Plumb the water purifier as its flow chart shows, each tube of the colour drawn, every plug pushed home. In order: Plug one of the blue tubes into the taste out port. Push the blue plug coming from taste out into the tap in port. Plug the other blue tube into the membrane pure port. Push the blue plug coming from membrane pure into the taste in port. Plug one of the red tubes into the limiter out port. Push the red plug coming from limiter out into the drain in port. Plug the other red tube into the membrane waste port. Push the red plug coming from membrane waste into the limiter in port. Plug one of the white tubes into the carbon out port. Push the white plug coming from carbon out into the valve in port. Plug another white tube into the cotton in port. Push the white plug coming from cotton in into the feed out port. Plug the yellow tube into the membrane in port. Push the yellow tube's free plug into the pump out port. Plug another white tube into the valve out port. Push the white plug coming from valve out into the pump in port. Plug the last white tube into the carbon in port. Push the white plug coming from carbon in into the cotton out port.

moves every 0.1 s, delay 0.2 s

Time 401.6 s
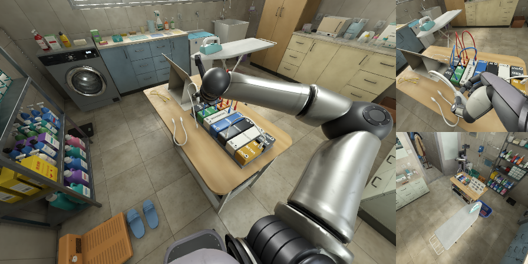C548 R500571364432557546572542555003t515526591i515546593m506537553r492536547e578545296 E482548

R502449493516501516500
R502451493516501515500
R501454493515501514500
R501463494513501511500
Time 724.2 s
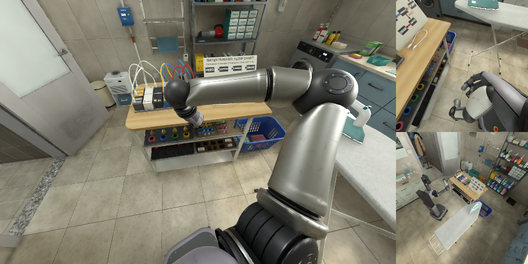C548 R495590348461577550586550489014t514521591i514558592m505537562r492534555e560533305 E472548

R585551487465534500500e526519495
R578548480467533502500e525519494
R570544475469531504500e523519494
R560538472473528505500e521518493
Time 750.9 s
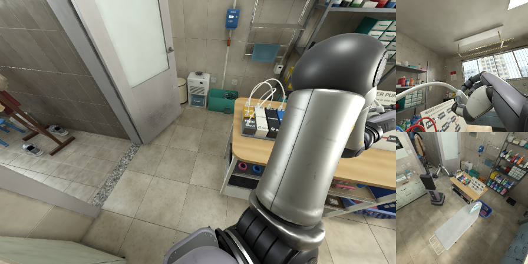C548 R639561331557519580570437465003t515528590i516548592m506538553r492536547e546519296 E472548

hold
hold
hold
E498500
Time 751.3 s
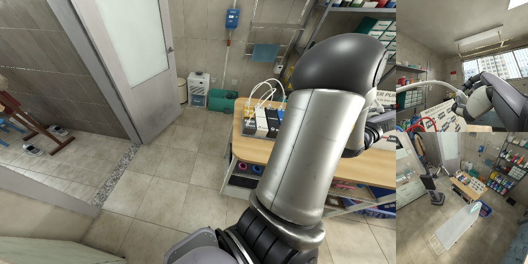C548 R639561331557519580570437465003t515528590i516548592m506538553r492536547e546519296 E472548

E481500
E452500
E421500
E405500
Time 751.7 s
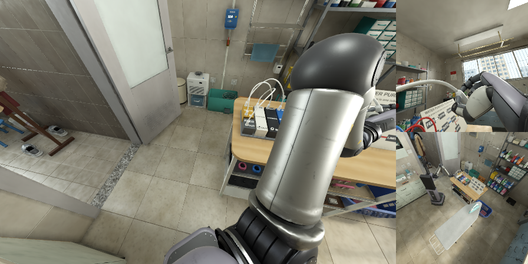C548 R638561333556519581570437466003t515528590i516548592m506538553r492536547e545519296 E471548

E411500
E438500
hold
hold
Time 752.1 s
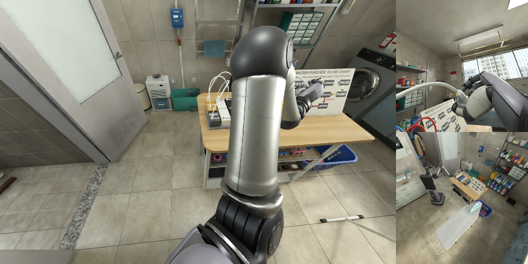C548 R596561373526519595577437491003t515528590i516548592m506538553r492536547e521519307 E452548

hold
hold
hold
hold
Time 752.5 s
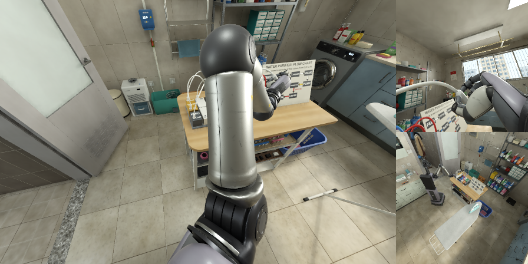C548 R579561383515519597578437500003t515528590i516548592m506538553r492536547e512519309 E445548

hold
hold
hold
hold
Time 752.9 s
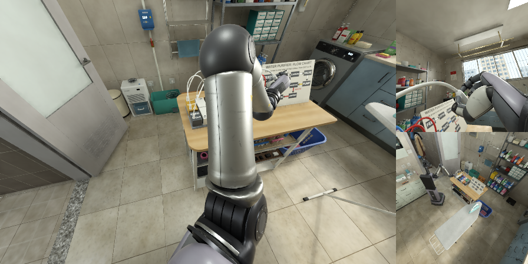C548 R579561383515519597578437500003t515528590i516548592m506538553r492536547e512519309 E445548

hold
hold
hold
hold
